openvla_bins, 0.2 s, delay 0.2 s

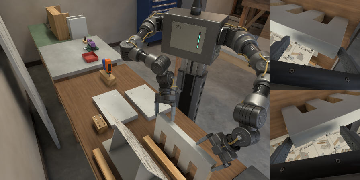R 158 141 1041, -1 99 11, 58 9 -81, 110. L 311 287 843, -44 58 69, 38 81 -45, 110. Base. Camera 937, -1 -81 -59

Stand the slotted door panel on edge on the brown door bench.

126 129 127 128 128 128 255 126 129 127 128 128 128 255 128 128 128
